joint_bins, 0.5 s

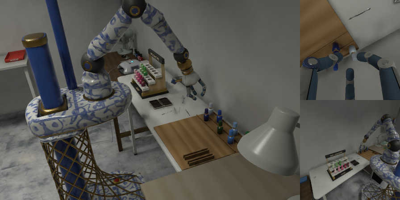R joints 37 39 27 114 -42 15 -8, 551 -112 145, 34 0 -94, 83 48 30, 34, tips 0 -25 146, 21 12 147, -22 13 147. Torso joints 580. Base. Camera -36 -1220 778, 25 85 -46, 94 -32 -9

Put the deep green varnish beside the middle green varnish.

178 171 154 66 138 161 96 61 128 128 128 128 128 128 128 128 128 128 128 128 128
